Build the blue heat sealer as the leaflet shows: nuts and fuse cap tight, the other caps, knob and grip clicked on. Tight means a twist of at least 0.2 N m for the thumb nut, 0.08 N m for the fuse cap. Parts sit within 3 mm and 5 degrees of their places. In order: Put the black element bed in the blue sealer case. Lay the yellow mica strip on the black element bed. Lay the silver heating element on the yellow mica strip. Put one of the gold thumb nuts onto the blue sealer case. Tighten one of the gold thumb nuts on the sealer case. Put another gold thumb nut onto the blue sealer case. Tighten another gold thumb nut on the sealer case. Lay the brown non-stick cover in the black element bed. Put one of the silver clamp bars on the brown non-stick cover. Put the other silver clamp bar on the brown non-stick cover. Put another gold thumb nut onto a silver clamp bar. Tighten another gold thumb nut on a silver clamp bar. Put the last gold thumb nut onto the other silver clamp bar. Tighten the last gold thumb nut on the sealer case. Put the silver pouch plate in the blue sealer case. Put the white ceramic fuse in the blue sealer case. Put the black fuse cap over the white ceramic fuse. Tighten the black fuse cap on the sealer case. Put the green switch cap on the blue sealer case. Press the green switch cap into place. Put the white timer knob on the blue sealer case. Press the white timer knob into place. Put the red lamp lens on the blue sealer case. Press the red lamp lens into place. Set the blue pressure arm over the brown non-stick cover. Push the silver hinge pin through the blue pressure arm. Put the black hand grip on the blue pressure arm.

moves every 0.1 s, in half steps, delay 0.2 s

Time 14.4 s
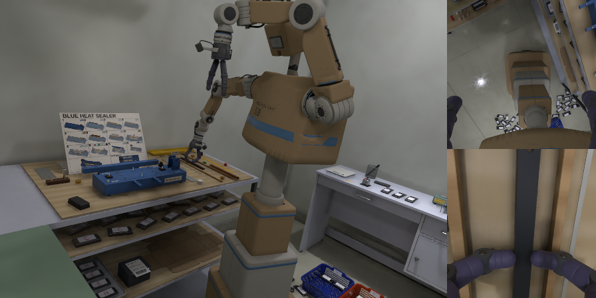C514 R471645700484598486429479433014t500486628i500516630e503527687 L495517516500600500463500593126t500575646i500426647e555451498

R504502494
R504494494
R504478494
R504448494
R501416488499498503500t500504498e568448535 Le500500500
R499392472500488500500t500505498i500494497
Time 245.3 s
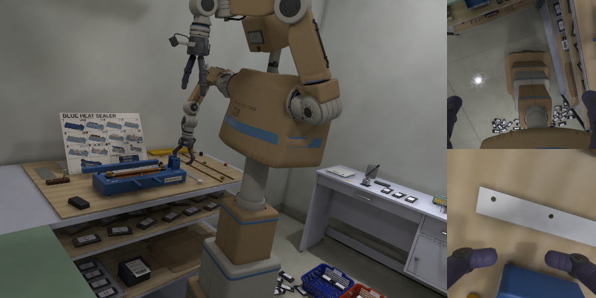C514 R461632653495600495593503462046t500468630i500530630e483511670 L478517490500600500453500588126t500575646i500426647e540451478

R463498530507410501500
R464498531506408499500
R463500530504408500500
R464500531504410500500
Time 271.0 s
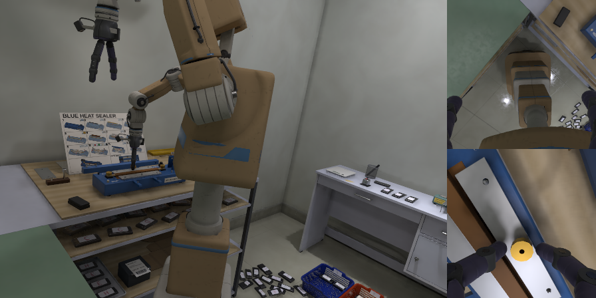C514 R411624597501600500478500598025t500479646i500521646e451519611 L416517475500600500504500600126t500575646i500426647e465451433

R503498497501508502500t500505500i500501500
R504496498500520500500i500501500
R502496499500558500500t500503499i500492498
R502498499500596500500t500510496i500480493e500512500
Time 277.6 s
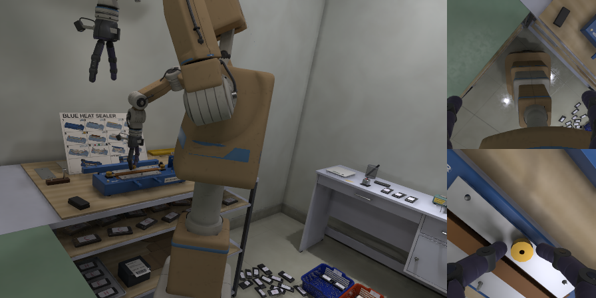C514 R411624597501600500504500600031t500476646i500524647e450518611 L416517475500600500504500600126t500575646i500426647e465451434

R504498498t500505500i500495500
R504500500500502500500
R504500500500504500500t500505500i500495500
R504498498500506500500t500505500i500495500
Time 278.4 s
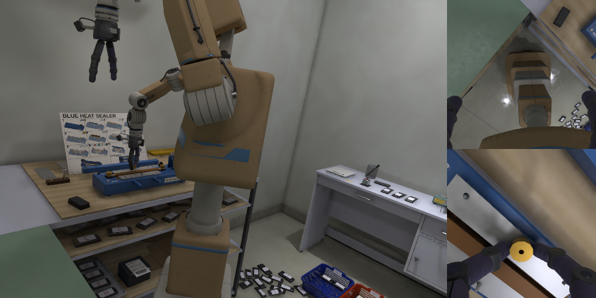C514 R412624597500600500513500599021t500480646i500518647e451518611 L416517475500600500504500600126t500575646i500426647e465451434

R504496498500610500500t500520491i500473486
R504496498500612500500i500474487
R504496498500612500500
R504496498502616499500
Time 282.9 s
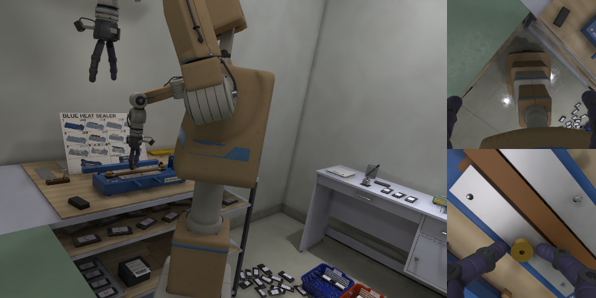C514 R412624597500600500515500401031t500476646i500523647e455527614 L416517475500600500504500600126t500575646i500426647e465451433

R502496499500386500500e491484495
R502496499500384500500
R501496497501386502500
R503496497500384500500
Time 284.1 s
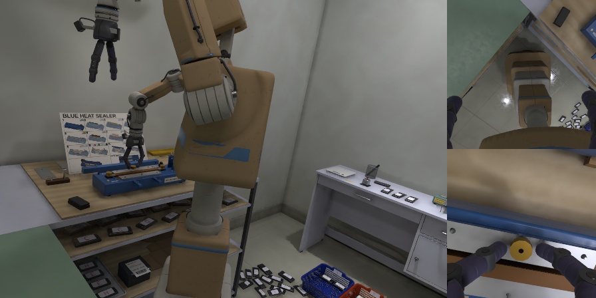C514 R412624597501600500542499591031t500476646i500523647e451519611 L416517475500600500504500600126t500575646i500426647e465451433

hold
hold
hold
R502498499t500504501i500495500
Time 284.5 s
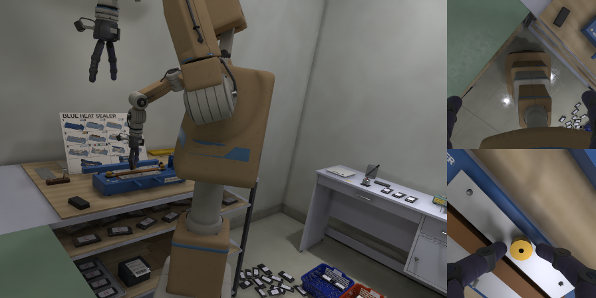C514 R411624597500600500502500600031t500476646i500523647e451518611 L416517475500600500504500600126t500575646i500426647e465451433

R502500499500502500500
R504500498500504500500t500504500i500495500
R503500497500506500500t500506500i500495500
R504498498500508500500t500501500i500495500
R504496498500518500500t500504499i500494498
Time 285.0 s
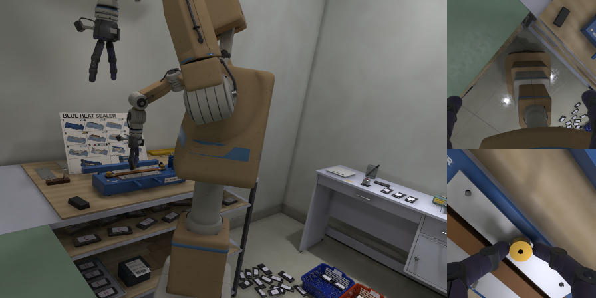C514 R412624597500600500504500600023t500480646i500519647e451519611 L416517475500600500504500600126t500575646i500426647e465451433

R502498499501556502500t500511495i500483493
R502498499501594502500t500518492i500474487
R504496498500610500500t500520491i500473486
R504496498500614500500i500473487
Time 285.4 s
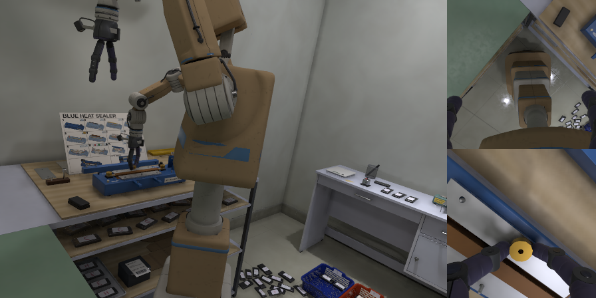C514 R412625597500600500533500594019t500481646i500517646e452521612 L416517475500600500504500600126t500575646i500426647e465451433

R502496499500614500500
R504496498500614500500
R504496498502614499500
R504496498502616499500e499508498
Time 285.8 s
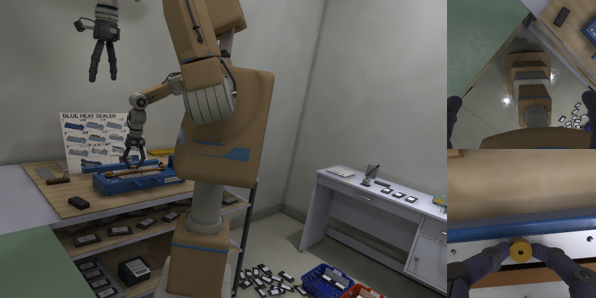C514 R412625597500600500592500539018t500482646i500516646e454524613 L416517475500600500504500600126t500575646i500426647e465451433

R504496498500616500500
R504496498500616500500
R504496498502612499500
R504496498502616499500
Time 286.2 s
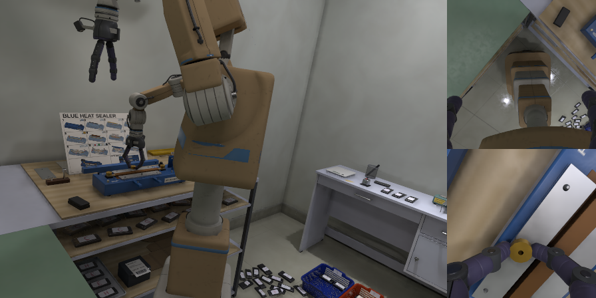C514 R412625597500600500590500457018t500482646i500516646e455527614 L416517475500600500504500600126t500575646i500426647e465451434

R504496498500614500500
R504496498500616500500
R504496498500614500500
R505496498500616500500e498508496
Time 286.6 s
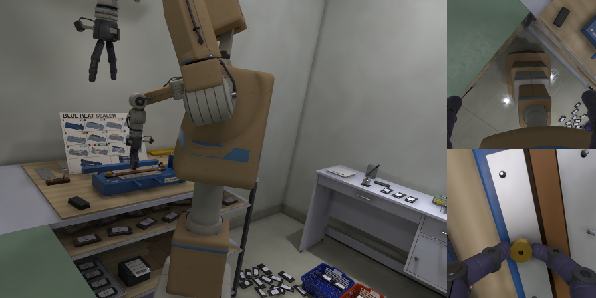C514 R411625597500600500528500404018t500482646i500516646e456530614 L416517475500600500504500600126t500575646i500426647e465451434

R505496498500614500500
R504496498500614500500
R504496498500616500500
R505496498500614500500
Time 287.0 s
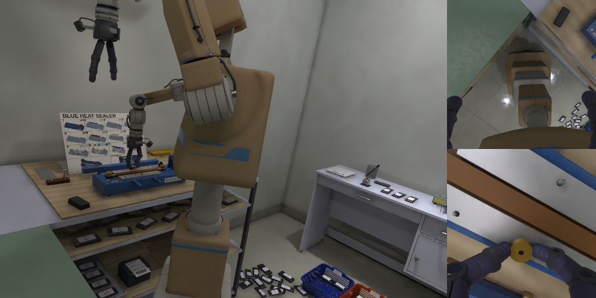C514 R411625597500600500446500416018t500482645i500516646e456532614 L416517475500600500504500600126t500575646i500426647e465451433

R504496498500616500500
R503496497500616500500
R503496497500612500500e494500496
R503496497500612500500
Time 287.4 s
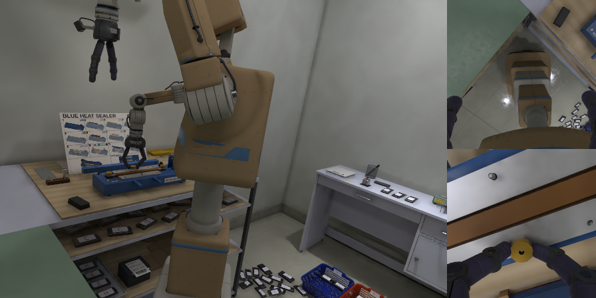C514 R411625597500600500401500486018t500483645i500517646e457535614 L416517475500600500504500600126t500575646i500426647e465451433

R504496498500614500500e497502497
R504496498500606500500
R503496497500570500500
hold
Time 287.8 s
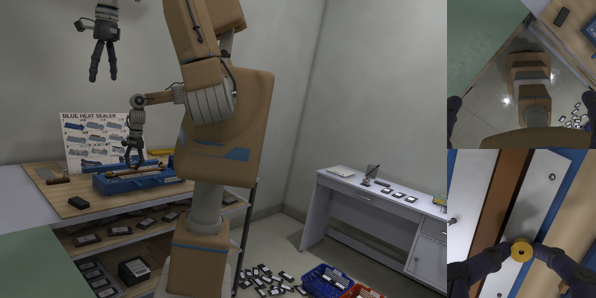C514 R411625597500600500423500563018t500483645i500517646e457535614 L416517475500600500504500600126t500575646i500426647e465451433

hold
hold
R503494497500496500500t500510497i500485495
R503492497500486500500t500499500i500499500
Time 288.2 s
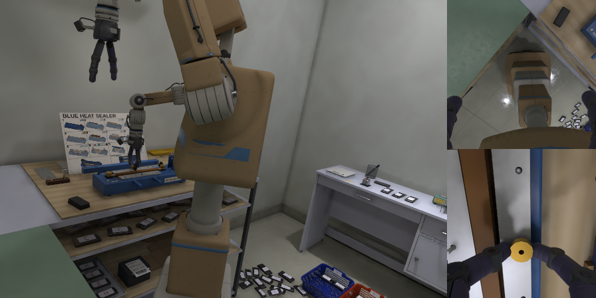C514 R412625597500600500437500578018t500483645i500517646e457535613 L416517475500600500504500600126t500575646i500426647e465451433

R503492497500450500500t500498500i500502500
R503492497500408500500t500496500i500504500
R503494497500388500500t500496499
R501496497500386500500t500497500
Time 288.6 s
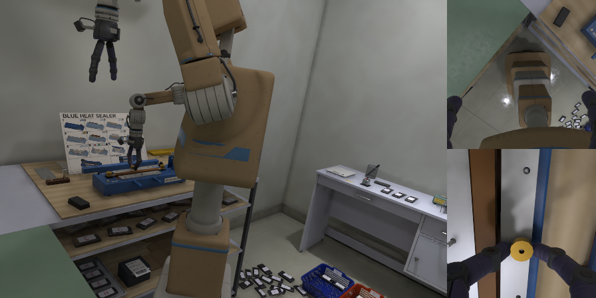C514 R412624597500600500419500559022t500481646i500519647e457534614 L416517475500600500504500600126t500575646i500426647e465451433

R504496498500384500500t500499500i500501499e493486499
R504496498500382500500i500502499
R504496498500384500500t500499500i500502500
R504496498500384500500
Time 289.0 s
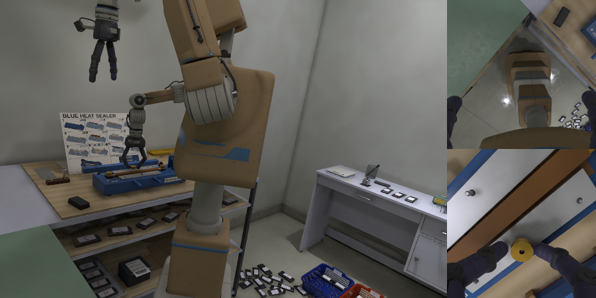C514 R412624597500600500402500478028t500477646i500521646e456532614 L416517475500600500504500600126t500575646i500426647e464451433

R502496499500384500500e492488497
R502496499500384500500
R503496497500384500500
R503498497500386500500
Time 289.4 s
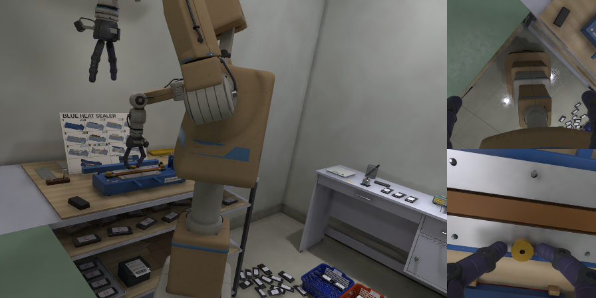C514 R412624597500600500453500412030t500476646i500523647e456529614 L416517475500600500504500600126t500575646i500426647e464451433

R504496498500386500500e489484496
R502496499500384500500
R502496499500382500500
R504496498500386500500
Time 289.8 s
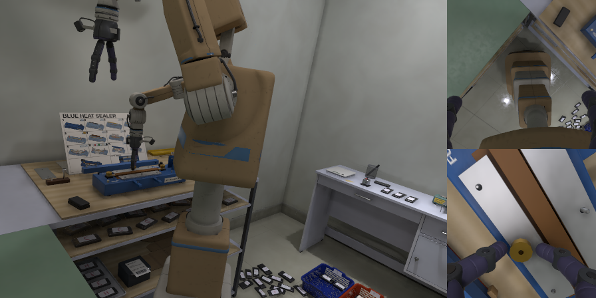C514 R412624597500600500535500406030t500476646i500523647e455526614 L416517475500600500504500600126t500575646i500426647e464451433

R502496499500386500500
R501496497500384500500
R501496497500386500500e490484493
R503496497501386502500
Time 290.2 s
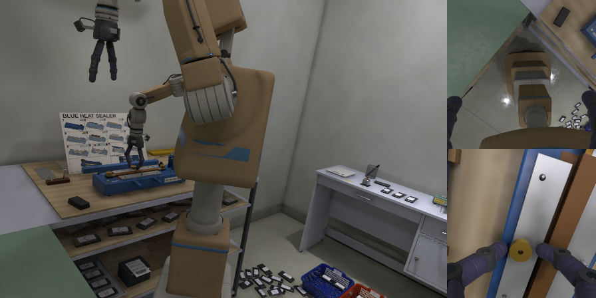C514 R412624597501600500594499465030t500476646i500523647e453524613 L416517475500600500504500600126t500575646i500426647e465451433

R504496498501384502500
R502496499500382500500
R501496497500386500500
R501496497500386500500
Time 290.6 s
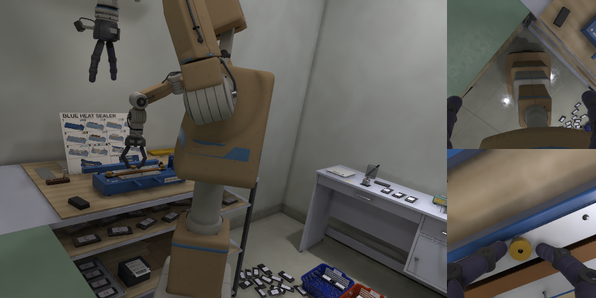C514 R412624597500600500588500548030t500476646i500523647e452521612 L416517475500600500504500600126t500575646i500426647e465451433

R501496497500386500500
R503496497500392500500
R503496497500432500500
R502496499500474500500
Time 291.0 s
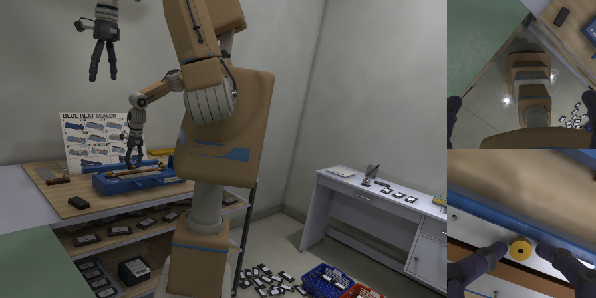C514 R412624597500600500523500597030t500476646i500523647e451518611 L416517475500600500504500600126t500575646i500426647e465451433

R502498499500496500500
hold
hold
R503496497500502500500t500504501i500495500
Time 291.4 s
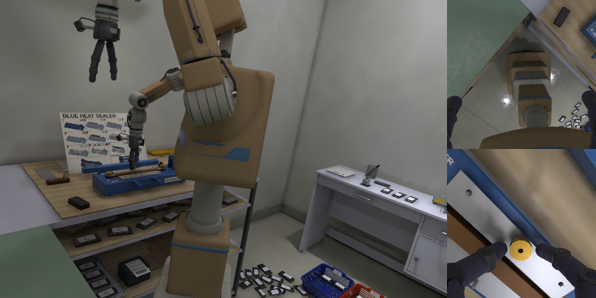C514 R412624597500600500502500600030t500476646i500523647e451518611 L416517475500600500504500600126t500575646i500426647e465451433

R503498497
R503500497500504500500t500504500i500495500
R503500497500506500500t500506500i500495500
R503498497500508500500t500506500i500498500
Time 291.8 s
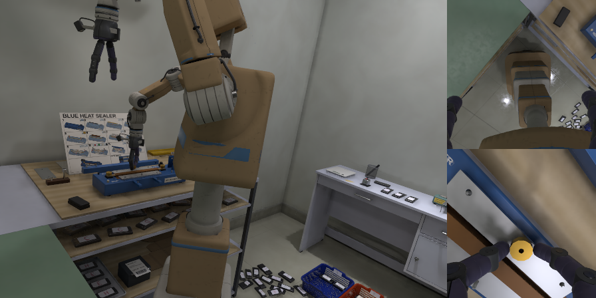C514 R412625597500600500504500600023t500480646i500519647e450518611 L416517475500600500504500600126t500575646i500426647e465451433

R504498498500518500500t500501499
R502498499500556500500t500507497i500487495
R502498499500592500500t500514493i500476489
R504498498501612502500t500519492i500471486
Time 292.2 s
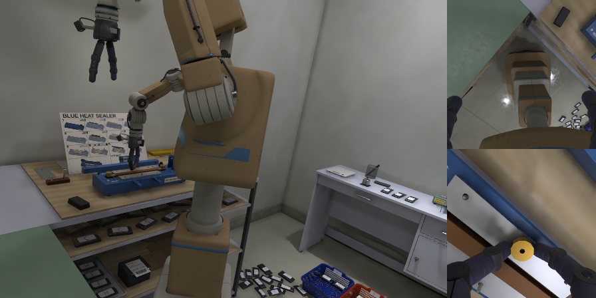C514 R412625597500600500524500597020t500482646i500519647e451519611 L416517475500600500504500600126t500575646i500426647e465451433

R504496498503614501500
R504496498502614499500t500519492
R504496498500616500500
R504496498500614500500
